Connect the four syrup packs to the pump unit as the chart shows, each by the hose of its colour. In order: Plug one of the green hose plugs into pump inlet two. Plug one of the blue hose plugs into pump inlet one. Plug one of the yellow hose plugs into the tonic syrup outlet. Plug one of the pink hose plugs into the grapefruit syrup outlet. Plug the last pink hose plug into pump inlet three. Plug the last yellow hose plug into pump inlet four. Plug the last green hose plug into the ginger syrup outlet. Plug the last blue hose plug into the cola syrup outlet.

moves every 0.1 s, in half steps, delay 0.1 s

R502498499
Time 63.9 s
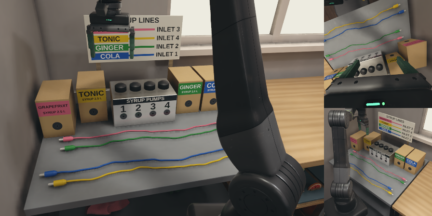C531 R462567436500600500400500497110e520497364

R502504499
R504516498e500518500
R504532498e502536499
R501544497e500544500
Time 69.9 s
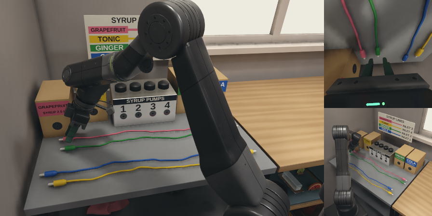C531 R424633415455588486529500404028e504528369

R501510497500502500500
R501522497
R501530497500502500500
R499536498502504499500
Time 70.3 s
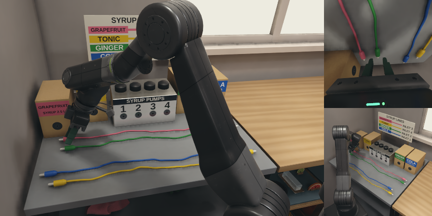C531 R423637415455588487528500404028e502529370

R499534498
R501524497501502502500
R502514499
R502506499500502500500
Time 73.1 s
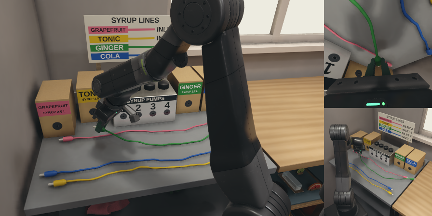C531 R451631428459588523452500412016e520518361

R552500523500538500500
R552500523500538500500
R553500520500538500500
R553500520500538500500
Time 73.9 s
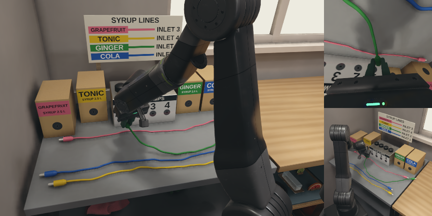C531 R473632438477588541413500451016e525516360

R549506526500536500500
R545508526500532500500
R533506520500526500500
R521504513500516500500
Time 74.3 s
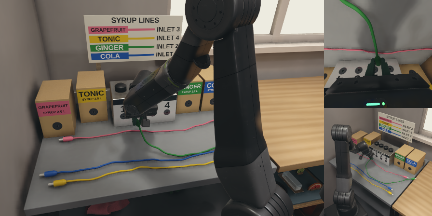C531 R482633443488589545404500474016e525517363

R511500506500508500500
hold
hold
hold
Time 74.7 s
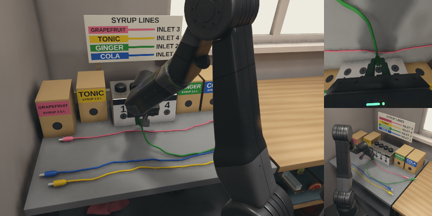C531 R483634444489589545403500477016e525517363

hold
hold
hold
R499500513502498499500
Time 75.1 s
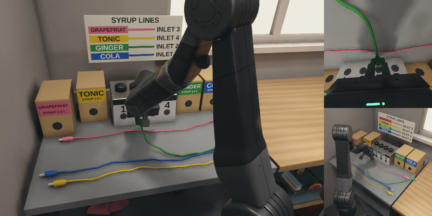C531 R483634444489589545403500477016e525517363

R497500528
R497500528501498502500
R497498519
R499498513
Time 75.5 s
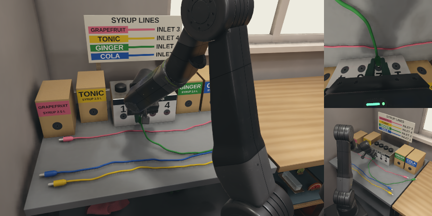C531 R482634449488588546403500475016e524518367

R499498513
R498498516
R497498517
R496498521
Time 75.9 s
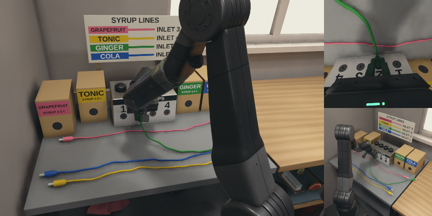C531 R482634452488588545403500475016e523519368

R495498522
R497498517
hold
hold
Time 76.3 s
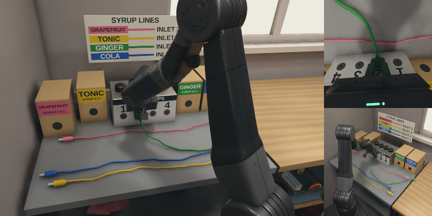C531 R481634454489589545403500476016e522520370

R501498502
R502498495
hold
hold
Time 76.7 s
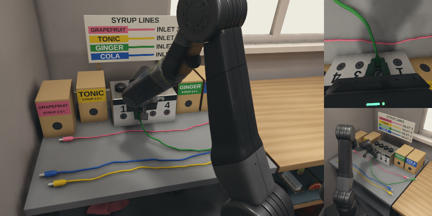C531 R481634454488588546403500476016e522520369

R503498497500500500512
hold
hold
hold
hold
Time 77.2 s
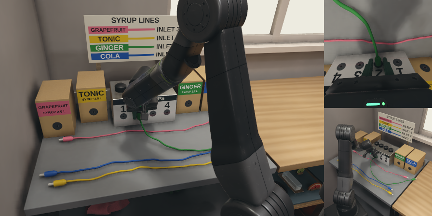C531 R481634454488588546403500476028e522520369

hold
R503488492
R502478486
R496468476500494500500
R487466466500486500500
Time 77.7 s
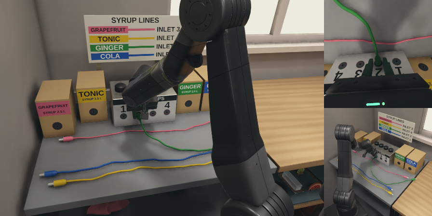C531 R481631452488588546403500475028e525518366

R472474458500478500500
R458486451500470500500
R451496450500466500500
R450500448500464500500
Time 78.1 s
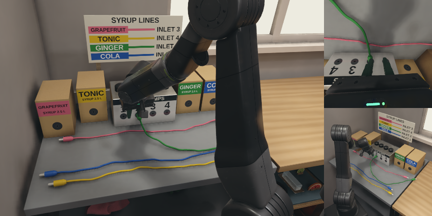C531 R474626442480588543410500457028e526515359

R450500448500464500500
R450500446498464501500
R450500446498462501500
R450500446500462500500
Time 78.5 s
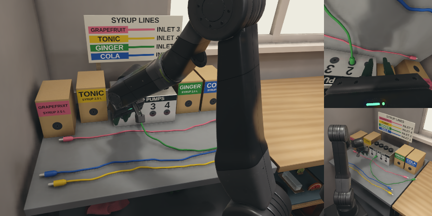C531 R463627431470588536424500435028e525515356

R450498448501464502500
R450498448499464503500
R450500446498462501500
R450502446500462500500
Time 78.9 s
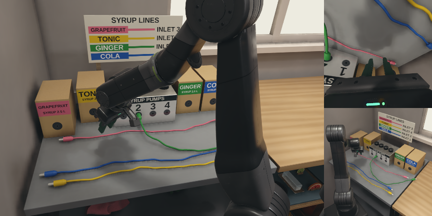C531 R451627420460588526445500416028e523515354

R451500445500464500500
R452500447498464501500
R452498447498464501500
R452500447500462500500
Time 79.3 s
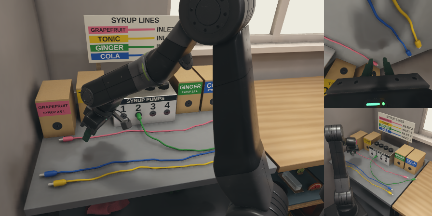C531 R440627408455588514470500404028e520516352

R453500444500462500500
R453502444498464501500
R454508446498464501500
R454514446500464500500
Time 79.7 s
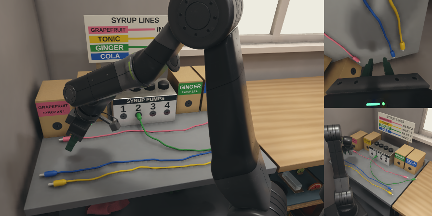C531 R429628396453588501498500400028e514518352

R456520450500464500500
R460526454498468501500
R471522465498476501500
R483512477501486502500
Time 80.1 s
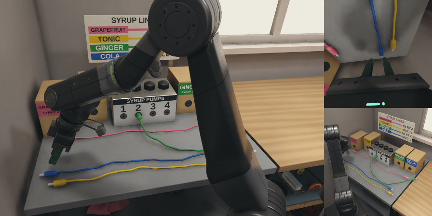C531 R420633386454588489523500403028e506522353

R493504490501494502500
hold
hold
hold
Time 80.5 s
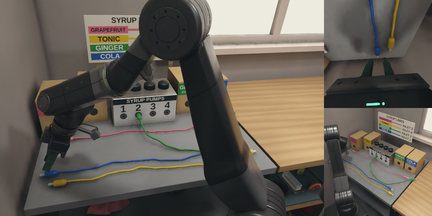C531 R418634384454588488527501404028e505522352

hold
hold
R503500501
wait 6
R502506499
R502518499
R501532502499502498500
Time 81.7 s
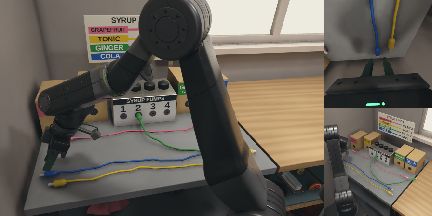C531 R418635384454588488527500404028e504523353

R501540502499504498500
R502534499
R504522498500502500500
R504512498
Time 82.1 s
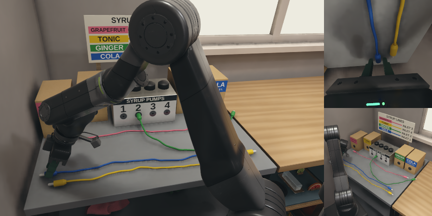C531 R418643384455588488525500403028e500526354

hold
R500498500
R501498502500500500472
hold
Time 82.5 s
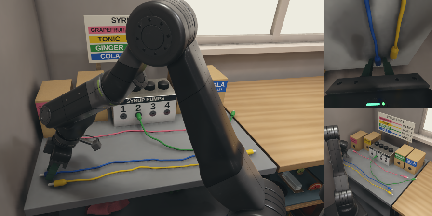C531 R418644384455588488525500403028e500526355

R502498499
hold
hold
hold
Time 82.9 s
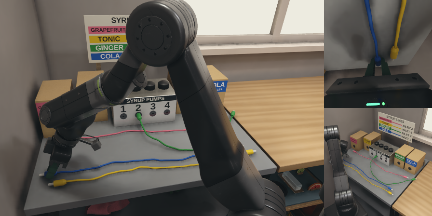C531 R418644384455589488525500403016e500526355

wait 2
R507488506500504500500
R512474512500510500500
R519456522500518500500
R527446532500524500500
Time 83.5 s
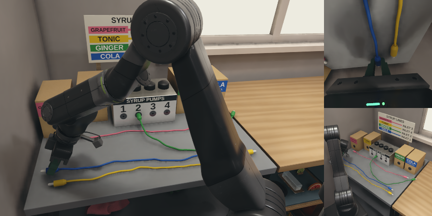C531 R420639387454589491517499402017e504523354

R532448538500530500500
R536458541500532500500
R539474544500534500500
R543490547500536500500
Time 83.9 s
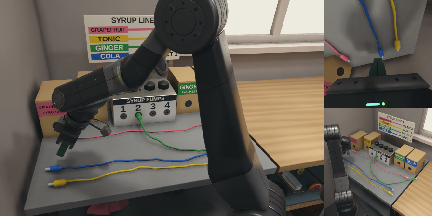C531 R428630396453588502494499400000e513518352

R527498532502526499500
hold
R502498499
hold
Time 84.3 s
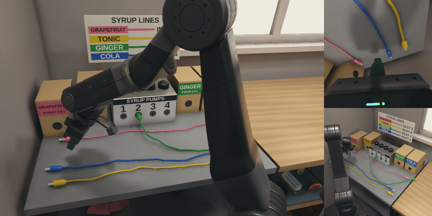C531 R431630400454589508482500402000e515518352

R502498499500500500528
hold
hold
hold
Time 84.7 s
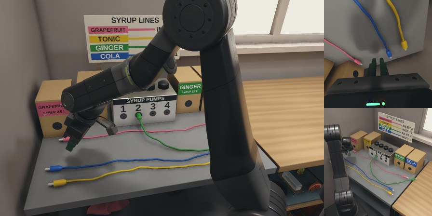C531 R431630399454589508482500402028e515518352

hold
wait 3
R496502495500494500500
R488504488500488500500
R478508479501478502500
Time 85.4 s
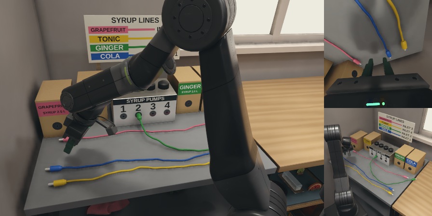C531 R430630398454589506486500401028e514518352

R470512472501470502500
R466514467500466500500
R466512467500466500500
R474508477499474503500
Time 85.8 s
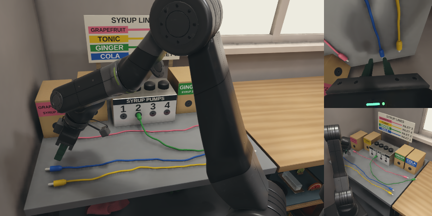C531 R422633392454589495510500401028e508521354

R485504485499484503500
hold
R500500496500498500500
hold
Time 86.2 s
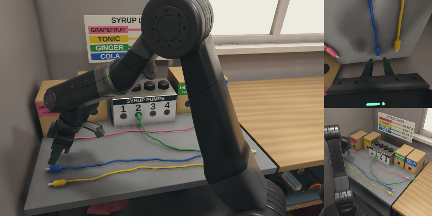C531 R420634390453588492518500402028e506522354

hold
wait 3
R503506501
R503518501
R503532501
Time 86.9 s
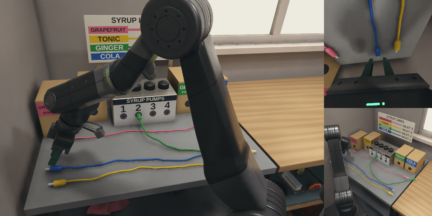C531 R420636390453588492518500402028e505523355

R502540499
R502536499
R502524499500502500500
hold
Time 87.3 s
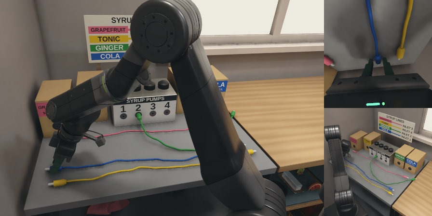C531 R420644390454588492517500401028e501525356

hold
hold
R500500500500500500472
hold
R503498501
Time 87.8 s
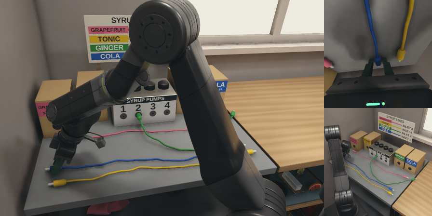C531 R420644390454588492517500401028e501526356

hold
R502498499
hold
hold
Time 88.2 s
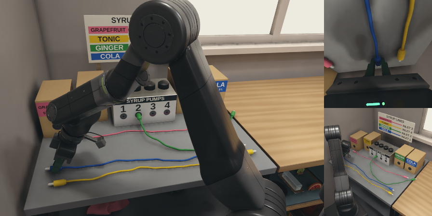C531 R420644390454588492517500401016e501526356

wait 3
R507488506500504500500
R513474514500510500500
R521454523500518500500
R529442531500526500500
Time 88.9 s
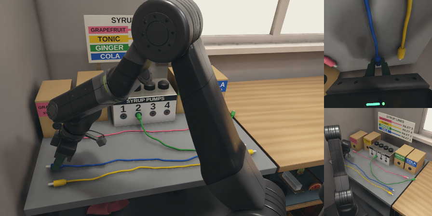C531 R422640392453588494512500401016e505523355

R536446536500532500500
R540460541500536500500
R542478545500538500500
R543490547502538499500
